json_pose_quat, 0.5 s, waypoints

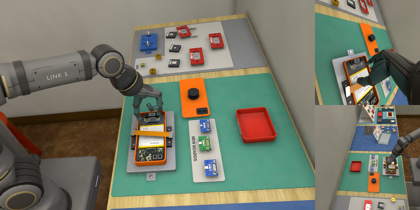R 379 185 61, -13 -20 -97, 87 45 -21, 30, tips 12 10 104, 12 69 106, 6 36 62. Camera 493 -332 611, -12 70 -70, 99 3 -14
{"arm": {"position": [0.379, 0.185, 0.061], "rotation": [0.003, -0.509, -0.852, 0.122], "gripper": 0.030, "thumb": [0.012, 0.010, 0.104], "index": [0.012, 0.069, 0.106], "middle": [0.006, 0.036, 0.062]}}

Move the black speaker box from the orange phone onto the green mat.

{"arm": {"position": [0.379, 0.215, 0.054], "rotation": [0.001, -0.702, -0.712, -0.003], "index": [0.012, 0.068, 0.106]}}
